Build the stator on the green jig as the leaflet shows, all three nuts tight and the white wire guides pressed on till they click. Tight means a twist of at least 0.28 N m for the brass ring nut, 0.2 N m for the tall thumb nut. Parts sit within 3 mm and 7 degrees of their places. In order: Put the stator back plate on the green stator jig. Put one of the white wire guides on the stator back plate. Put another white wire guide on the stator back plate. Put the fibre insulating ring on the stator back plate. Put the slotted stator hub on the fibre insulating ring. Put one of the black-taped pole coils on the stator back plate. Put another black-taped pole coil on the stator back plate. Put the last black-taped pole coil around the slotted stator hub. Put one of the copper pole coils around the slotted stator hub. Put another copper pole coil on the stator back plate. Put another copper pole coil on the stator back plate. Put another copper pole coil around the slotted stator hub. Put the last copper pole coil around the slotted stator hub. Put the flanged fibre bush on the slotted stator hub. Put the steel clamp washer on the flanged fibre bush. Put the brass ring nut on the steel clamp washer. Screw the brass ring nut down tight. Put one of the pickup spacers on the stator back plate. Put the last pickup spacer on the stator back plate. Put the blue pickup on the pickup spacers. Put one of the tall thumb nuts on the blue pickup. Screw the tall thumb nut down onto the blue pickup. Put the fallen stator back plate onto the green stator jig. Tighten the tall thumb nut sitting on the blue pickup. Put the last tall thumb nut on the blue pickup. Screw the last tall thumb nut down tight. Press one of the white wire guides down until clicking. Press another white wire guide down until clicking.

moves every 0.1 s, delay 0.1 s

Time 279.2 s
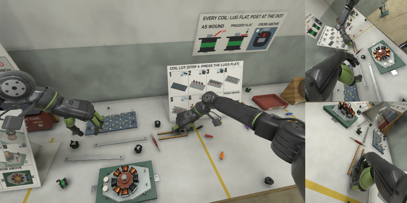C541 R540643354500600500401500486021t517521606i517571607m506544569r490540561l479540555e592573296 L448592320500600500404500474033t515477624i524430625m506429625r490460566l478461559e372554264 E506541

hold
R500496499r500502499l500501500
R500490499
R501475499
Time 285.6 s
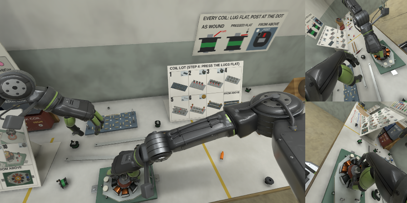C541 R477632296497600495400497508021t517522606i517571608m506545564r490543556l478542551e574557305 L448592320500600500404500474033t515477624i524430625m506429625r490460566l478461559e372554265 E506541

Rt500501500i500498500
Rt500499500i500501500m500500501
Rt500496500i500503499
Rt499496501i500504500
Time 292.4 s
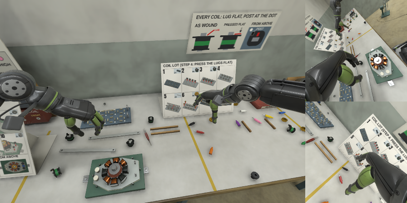C541 R560608355500600500456500590096t515488623i523606624m506606625r490540566l479539559e616541277 L449591319500600500403500474033t515477624i524430625m506429625r490460566l478461559e370554266 E506541

B475443515
B474442515
B474442515
B475443515
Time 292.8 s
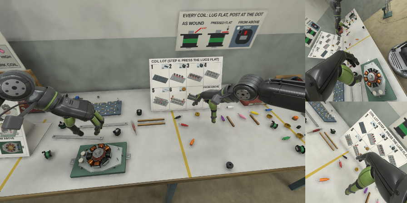C541 R559608356500600500456500590096t515488623i523606624m506606625r490540566l479539559e614540278 L448592320500600500404500474033t515477624i524430625m506429625r490460566l478461559e369554267 E506541

B478448514
B480454512
B483461509
B487470507
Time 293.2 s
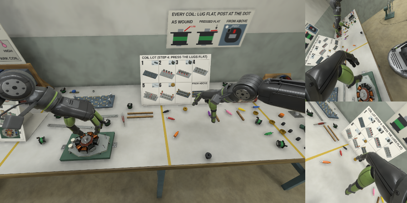C541 R559608357500600500456500590096t515488623i523606624m506606625r490540566l479539559e614541279 L447591320499600500404499474033t515477624i524430625m506429625r490460566l478461559e368554267 E506541

B491480505
B496491503
B501495502
B508490503
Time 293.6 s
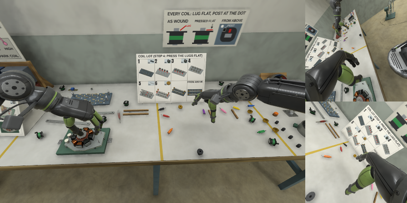C541 R558608357500600500456500590096t515488623i523606624m506606625r490540566l479539559e615541278 L447591320499600500404499474033t515477624i524430625m506429625r490460566l478461559e370554265 E506541

B515480506
B521471509
B526462511
B530456513
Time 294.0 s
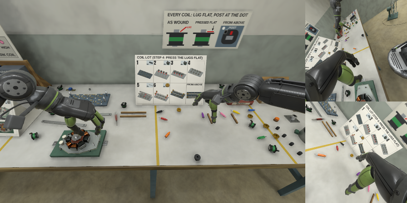C541 R560608356500600500456500590096t515488623i523606624m506606625r490540566l479539559e617541276 L449592320500600500404500474033t515477624i524430625m506429625r490460566l478461559e371554265 E506541

B534451515
B536449515
B537448516
B536449516
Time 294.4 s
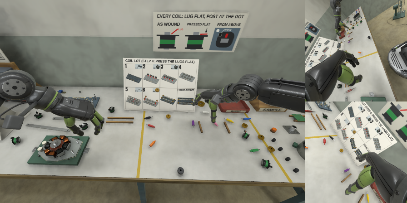C541 R559608356500600500456500590096t515488623i523606624m506606625r490540566l479539559e614541275 L448592320500600500404500474033t515477624i524430625m506429625r490460566l478461559e369554264 E506541

B535451515
B532455513
B528460512
B523467510
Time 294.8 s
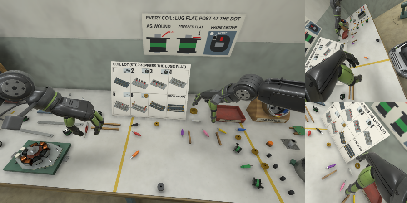C541 R559608356500600500456500590096t515488623i523606624m506606625r490540566l479539559e614540275 L447592319499600500404499474033t515477624i524430625m506429625r490460566l478461559e368554263 E506541

B517476507
B510486504
hold
hold
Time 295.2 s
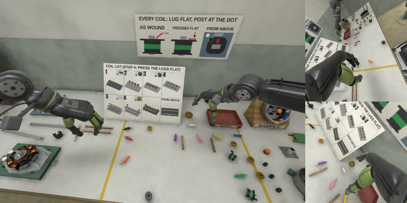C541 R558608355500600500456500590096t515488623i523606624m506606625r490540566l479539559e615540276 L447591319499600500404499474033t515477624i524430625m506429625r490460566l478461559e369554263 E506541

hold
hold
hold
hold
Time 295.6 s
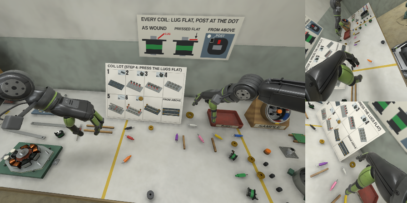C541 R559608356500600500456500590096t515488623i523606624m506606625r490540566l479539559e618540277 L448592320500600500404500474033t515477624i524430625m506429625r490460566l478461559e372554264 E506541

hold
hold
hold
hold
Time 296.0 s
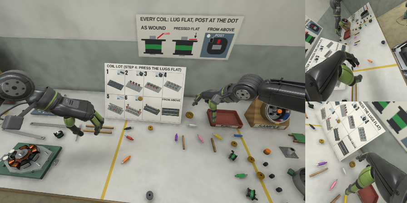C541 R559608356500600500456500590096t515488623i523606624m506606625r490540566l479539559e617540277 L448592320500600500404500474033t515477624i524430625m506429625r490460566l478461559e371554264 E506541

R498501510t500512501i500493501m500493500
R496503522t500517501i500488501m500488500
R494504531t500514501i500487501m500488500
R493506536t500511500i500489500m500488500
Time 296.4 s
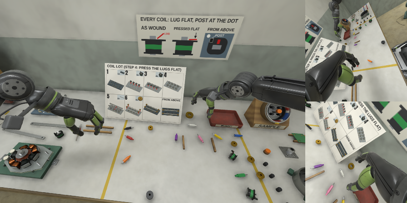C541 R558609363500600500456500590080t515501624i523595626m506597625r490540566l479539559e614541281 L448592320500600500404500474033t515477624i524430625m506429625r490460566l478461559e371554264 E506541

R493512537i500491500m500489500
R494519533t500506500i501500500m500499500
R496528524501501500500t500501500i500497500m500497500e477518518
R498534516t500503500i500498500
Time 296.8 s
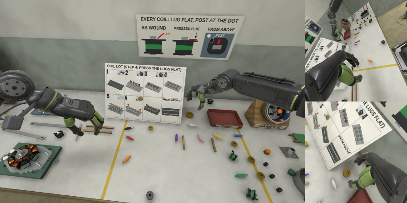C541 R555616378500600499456501590063t515510624i524588626m506588625r490540566l479539559e603548291 L448592320500600500404500474033t515477624i524430625m506429625r490460566l478461559e372554264 E506541

R500532508t500499500
R501525502t500503500i500501500
R501513500t500499500i500499500
hold
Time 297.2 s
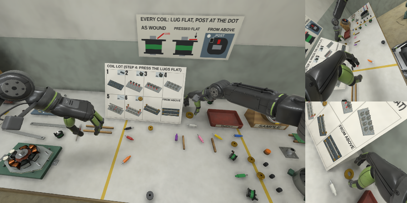C541 R554629382500600500456500590059t515511624i524586626m506585625r490540566l479539559e598556295 L448592319500600500404500474033t515477624i524430625m506429625r490460566l478461559e372554264 E506541

hold
hold
R501510502500499500500
R502520504500498500500t500499500
R502524503500498500500
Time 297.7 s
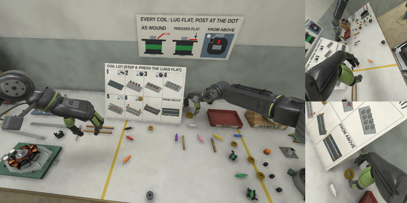C541 R554631383500600500456500590059t515510624i524584626m506585625r490540566l479539559e597559296 L448592320500600500404500474033t515477624i524430625m506429625r490460566l478461559e372554264 E506541

R501520501
R500514499
R501508499
hold
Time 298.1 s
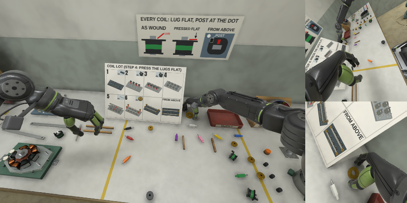C541 R554640383500600500454500589060t515509624i524584626m506585625r490540566l479539559e593565297 L448592319500600500404500474033t515477624i524430625m506429625r490460566l478461559e372554264 E506541

hold
Rt500505500i500496500m500495500
hold
Ri500496500m500495500
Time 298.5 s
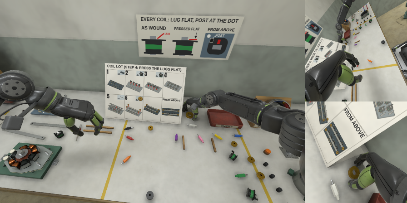C541 R555641384500600500454500589056t515511624i524582626m506582626r490540566l479539559e593566297 L448592320500600500404500474033t515477624i524430625m506429625r490460566l478461559e372554264 E506541

Rt500505500i500495500m500495500
Ri500495500m500495500
Rt500504500i500495500m500495500
Rt500504500i500494500m500495500
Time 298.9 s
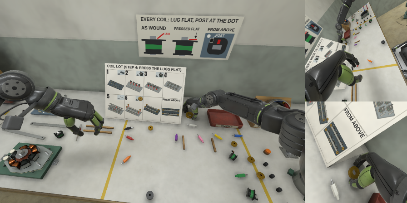C541 R555641384500600500454500589046t515515624i523576626m506576626r490540566l479539559e593566297 L448592320500600500404500474033t515477624i524430625m506429625r490460566l478461559e372554264 E506541

Rt500505500i500494500m500495500
Ri500494500m500495500
Rt500501500i500494500m500499500
Rt500505499i500497499m500498499
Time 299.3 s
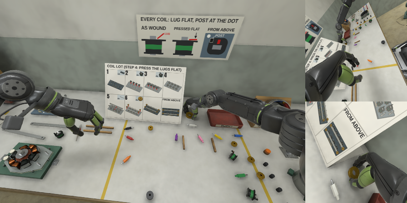C541 R555641384500600500454500589039t515516625i524569626m506571626r490540566l479539559e593566297 L448592320500600500404500474033t515477624i524430625m506429625r490460566l478461559e372554264 E506541

Rt501512498i499496498m500495498r500501498l500500498
Rt501519497i499493498m500492498r500500497
Ri499492498m500492497r500500497l500500497
Rt501519496i499491498m500491497r500500497
Rr500500497l501501498
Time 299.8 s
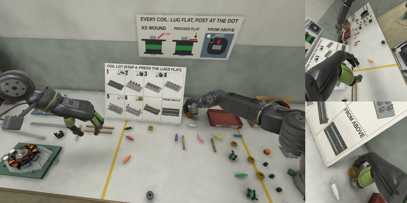C541 R555641384500600500454500589036t515518624i524569625m506570625r490540563l479539556e593566297 L448592320500600500404500474033t515477624i524430625m506429625r490460566l478461559e372554264 E506541

Ri499491498r500500497l501501498
Rr500500497l500501498
hold
Rr500501498l500500498
R500496499
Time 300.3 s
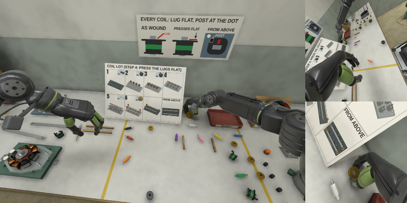C541 R555641384500600500454500589036t515518624i524569625m506570625r490540559l479541553e593566297 L448592320500600500404500474033t515477624i524430625m506429625r490460566l478461559e372554264 E506541

R500490499r500501498l500501498e501492501
R501479499e505485499
R501469497e508480498
R501463488r499501499
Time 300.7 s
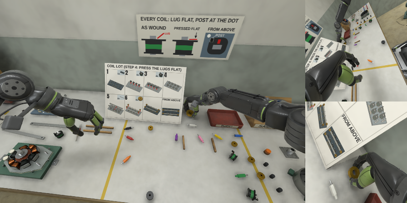C541 R554635383500600500454500589036t515518624i524569625m506570625r490541557l478542551e594562296 L448592319500600500404500474033t515477624i524430625m506429625r490460566l478461559e372554264 E506541

R501461478500499500500
R502468464500494500500
R502477453500489500500
R503482449500486500500e533488470
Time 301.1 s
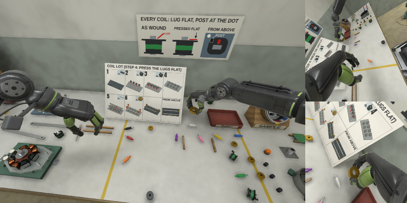C541 R555621372500600501449500586036t515518624i524569625m506570625r490542556l478542551e605551291 L448592319500600500404500474033t515477624i524430625m506429625r490460566l478461559e372554264 E506541

R503483449499485500500e528490472
R503484448499485500500e526494471
R501483449500485500500e524497470
R497485449499485500500e519498473
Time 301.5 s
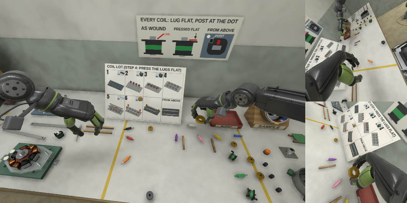C541 R556614350500600501432500573036t515518624i524569625m506570625r490542556l478542551e618547277 L448592320500600500404500474033t515477624i524430625m506429625r490460566l478461559e371554264 E506541

R489484452499484500500e514496478
R473488463499485500500e502496496
R458492475499485500500e490497515
R450496487499485500500e479496529
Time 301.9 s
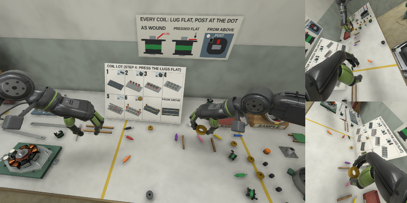C541 R547608332500600501417500556036t515518624i524569625m506570625r490542556l478542551e623545269 L448591320500600500404500474033t515477624i524430625m506429625r490460566l478461559e371554265 E506541

R449498494500485501500e474497533
R456498497500488501500e475498529
R467498497500491500500t502518497r500501500
R482499498500495500500
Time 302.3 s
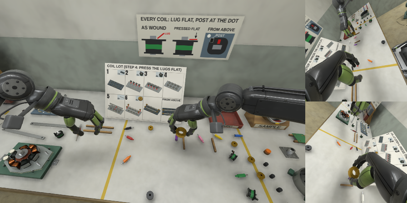C541 R527608329500600500408500538036t515518624i524569625m506570625r490542556l478542551e614543281 L448592320500600500404500474033t515477624i524430625m506429625r490460566l478461559e372554264 E506541

hold
hold
hold
hold
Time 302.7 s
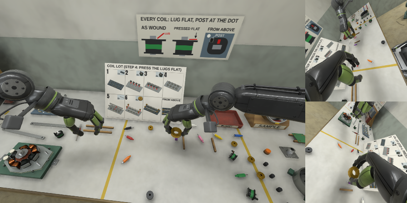C541 R524608329500600500406500535036t516518624i524569625m506570625r490543556l478542551e611543285 L448591320500600500404500474033t515477624i524430625m506429625r490460566l478461559e372554264 E506541

hold
B499503502
B494510507
B487520514
B480531521
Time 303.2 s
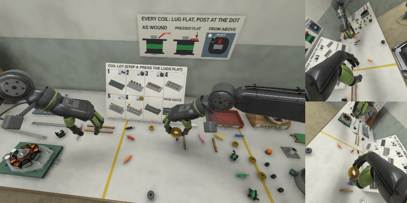C541 R524608329500600500407500536036t516518624i524569625m506570625r490543556l478542551e609543284 L447591319499600500404499474033t515477624i524430625m506429625r490460566l478461559e370554263 E506541

B475540527
R495497497 B471546532
B468550535
B466552536
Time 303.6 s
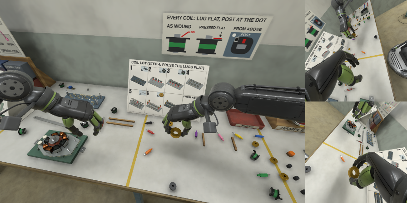C541 R524608329500600500406500535036t516518624i524569625m506570625r490543556l478542551e610543284 L447591319500600500404500474033t515477624i524430625m506429625r490460566l478461559e371554263 E506541

B466552535
B469548533
B472543531
B477536526
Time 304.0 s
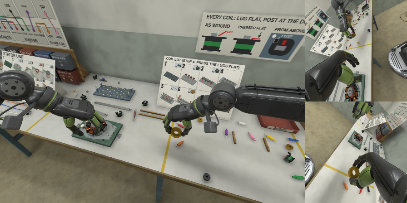C541 R524608329500600500407500535036t516518624i524569625m506570625r490543556l478542551e612543285 L448591320500600500404500474033t515477624i524430625m506429625r490460566l478461559e372554264 E506541

R504500500500500501500 B482528519
B489518512
B496508505
B505506506
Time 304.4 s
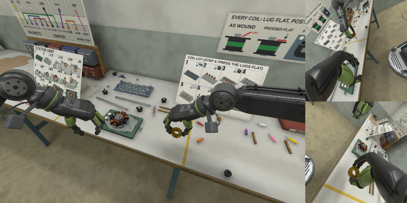C541 R525608329500600500406500535036t516518624i524569625m506570625r490543556l478542551e613544285 L449592320500600500404500474033t515477624i524430625m506429625r490460566l478461559e374554266 E506541

B515513513
B524524523
B531533531
B537540537
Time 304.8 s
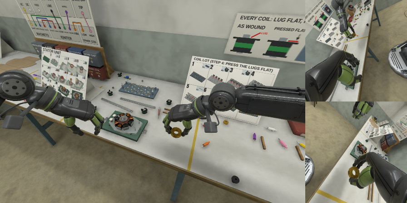C541 R523608330499600500406499535036t516518624i524569625m506570625r490543556l478542551e608544286 L447591320499600500404499474033t515477624i524430625m506429625r490460566l478461559e369554266 E506541

R497499501 B540544541
B540544542
B539542540
B535537535
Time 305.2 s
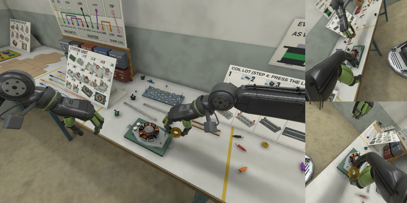C541 R524608329500600500406500535036t516518624i524569625m506570625r490543556l478542551e611544284 L448592320500600500404500474033t515477624i524430625m506429625r490460566l478461559e372554264 E506541

B528530529
B520521521
B511511511
hold
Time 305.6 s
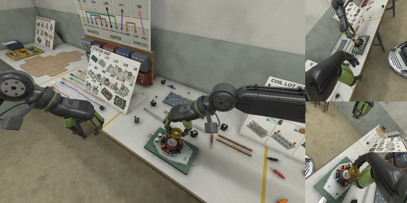C542 R525608328500600500406500535036t516518624i524569625m506570625r490543556l478542551e613543282 L448592319500600499404500474033t515477624i524430625m506429625r490460566l478461559e373554262 E506541

hold
hold
hold
hold
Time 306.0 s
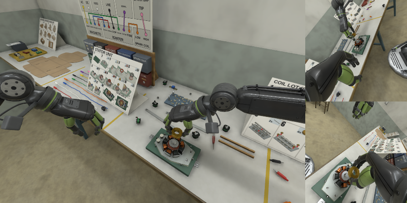C541 R524607329500600500406499535036t516518624i524569625m506570625r490543556l478542551e611544285 L448591319499600500403500474033t515477624i524430625m506429625r490460566l478461559e371554265 E506541

hold
hold
hold
hold
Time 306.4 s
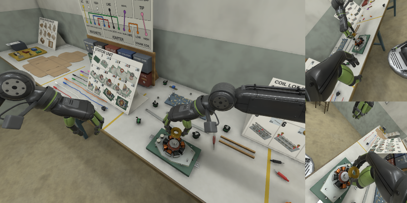C541 R524608329500600500406500535036t516518624i524569625m506570625r490543556l478542551e611544284 L448592320500600500404500474033t515477624i524430625m506429625r490460566l478461559e372554264 E506541

hold
R500511500
R500523500
R500528500
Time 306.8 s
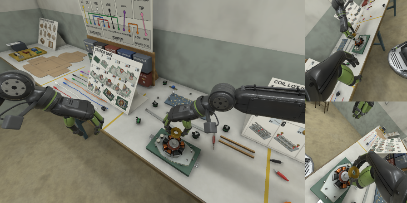C541 R524610329500600500406500535036t516518624i524569625m506570625r490543556l478542551e611545285 L448591320500600500404500474033t515477624i524430625m506429625r490460566l478461559e372554264 E506541

R500525500
R501515499
hold
hold
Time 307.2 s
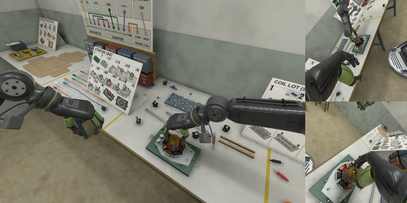C541 R524620329500600500406500535036t516518624i524569625m506570625r490543556l478542551e610550286 L448592320500600500404500474033t515477624i524430625m506429625r490460566l478461559e372554264 E506541

hold
R501503500502499500500
R501506500503499500500
R501506499
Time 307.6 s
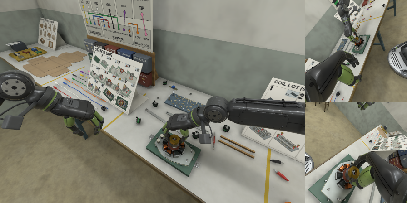C541 R524621330500600501406499535036t516518624i524569625m506570625r490543556l478542551e610551286 L448591320500600500404500474033t515477624i524430625m506429625r490460566l478461559e372554264 E506541

R501503499e499499501
R501503500
R501503500
hold
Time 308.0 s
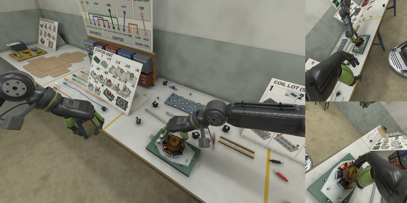C541 R524624330500600503406499534036t516518624i524569625m506570625r490543556l478542551e610552286 L448592320500600500404500474033t515477624i524430625m506429625r490460566l478461559e372554264 E506541

Rt500519496i498490498m500492498
hold
R500499499
hold
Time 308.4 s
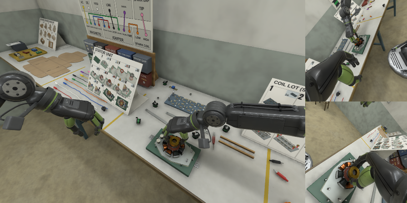C541 R524625330500600502406499534036t515518624i524569626m506570626r490543556l478542551e610552286 L448592320500600500404500474033t515477624i524430625m506429625r490460566l478461559e372554264 E506541

R501501499499500500500
R501503499498502500500
R501502499498513500500e500500500
R501501499498524500500e504509497 Le500502501
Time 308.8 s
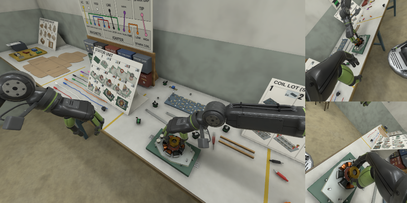C541 R524626330500600501407500536036t515518624i524569626m506570626r490543556l478542551e609552287 L448592320500600500404500474033t515477624i524430625m506429625r490460566l478461559e372554264 E506541

R501501499499528500500e505524494
R502501499500533500500t504518496
R502501499500539500500
R502501499500542500500
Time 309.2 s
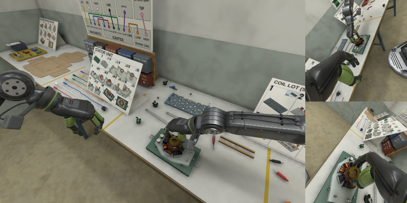C541 R524625330500600500429500570036t514519624i524569626m506571626r490543556l478542551e611559285 L448592320500600500404500474033t515477624i524430625m506429625r490460566l478461559e372553264 E506541

R502501499499546500500
R502501498499549501500
R502501498500549500500e466518521
R501501498500540500500t501511498i499493498m500494498
